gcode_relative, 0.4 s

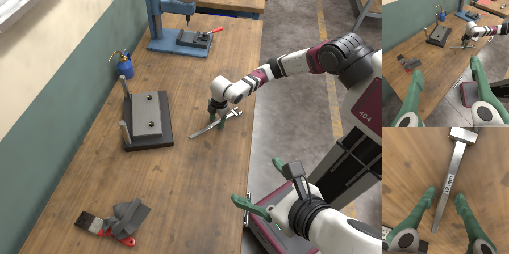R 297 -453 18, 0 0 -100, -2 100 0, 42. L 526 -42 414, -7 -81 -59, -97 -9 23, 100. Camera 762 72 900, -32 -51 -80, -84 54 0

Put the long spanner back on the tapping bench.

T1 G91 G1 X-4.6 Y4.5 Z53.9 A-4.8 B-4.3 C0.0 S77.6
T2 G91 G1 X0.0 Y0.1 Z0.0
